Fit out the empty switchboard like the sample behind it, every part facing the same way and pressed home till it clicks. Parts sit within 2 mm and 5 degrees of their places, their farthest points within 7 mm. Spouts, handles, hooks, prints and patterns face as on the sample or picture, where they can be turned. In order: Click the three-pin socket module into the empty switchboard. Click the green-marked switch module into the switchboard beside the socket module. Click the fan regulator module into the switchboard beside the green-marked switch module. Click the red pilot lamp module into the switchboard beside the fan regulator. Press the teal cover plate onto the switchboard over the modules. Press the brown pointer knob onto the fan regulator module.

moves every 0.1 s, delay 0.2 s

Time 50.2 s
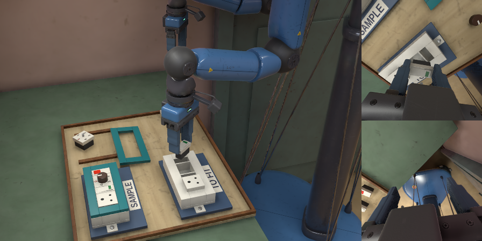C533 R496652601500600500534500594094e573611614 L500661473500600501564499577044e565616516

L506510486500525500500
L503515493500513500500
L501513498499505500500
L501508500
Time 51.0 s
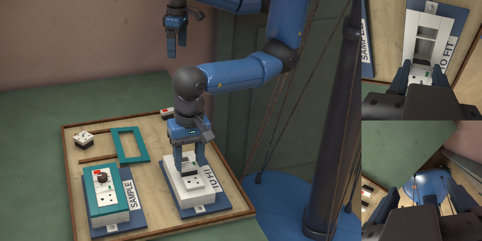C533 R496652601500600500534500594094e573611614 L504667463500600500596500528044e565616515

L500501500
L500503500
L500505500
L500507500
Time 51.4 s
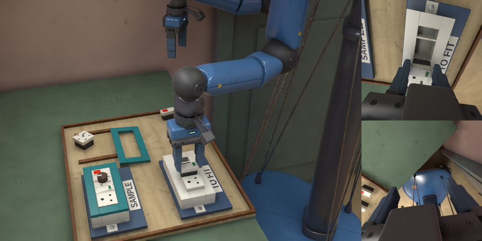C533 R496652601500600500534500594094e573611614 L504668463500600500596500528044e565616515

L500508500499500500500
L500508500
L500511500
L500513500
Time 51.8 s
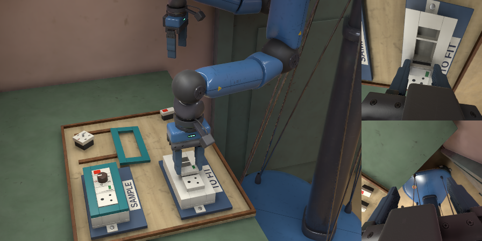C533 R496652601500600500534500594094e573611614 L504670463500600499596500528044e565616515

L500513500
L500515500
L500518500
L500520500
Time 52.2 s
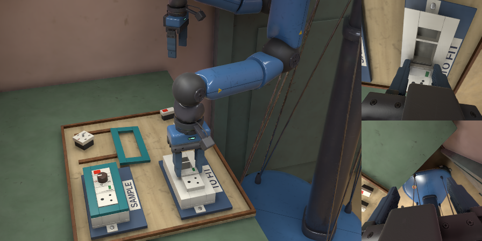C533 R497652601500600500534500594094e573611614 L504672463500600499596501528044e565616515

L500517500
hold
hold
L500512500
L501507500
